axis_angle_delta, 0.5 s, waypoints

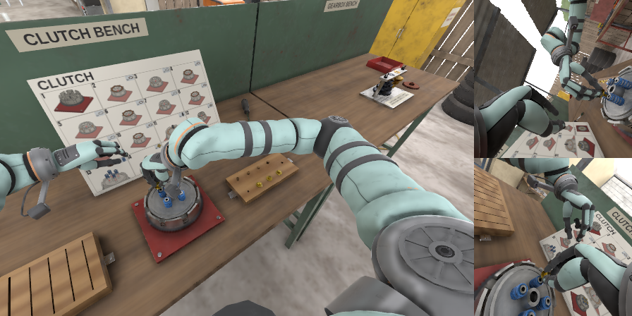R 470 -40 141, 9 6 -99, 79 61 11, 3, tips 13 33 104, 20 48 105, 6 48 104. L 539 22 195, 31 -65 -70, 11 75 -65, 5, tips 13 -27 105, 13 -52 106, 6 -37 62. Base. Head -29 41. Camera 118 -41 550, 60 -37 -71, -48 -87 5

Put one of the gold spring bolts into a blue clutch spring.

right position: -0.1 -0.2 -0.1; gripper: 0.0; thumb: 0.1 0.7 -0.3; index: 0.0 -0.3 -0.1; middle: 0.0 -0.3 -0.1
left position: 0.0 0.0 0.0; rotation: 0.98 0.18 0.07 0.1; gripper: 0.5; thumb: 0.0 0.0 0.0; index: 0.0 0.0 0.0; middle: 0.0 0.0 0.0
base: 0.0 0.0 0.0
